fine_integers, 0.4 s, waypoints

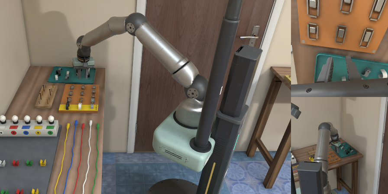R 711 -22 60, 16 -9 -98, 61 79 3, 27. Base. Camera -283 1067 866, 40 -75 -53, -85 -52 8
71078,-2156,6000,9641,27952,-518,2665,0,0,0

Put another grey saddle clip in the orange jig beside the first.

79124,-7551,5781,7461,27557,-986,2665,-40,-34,2
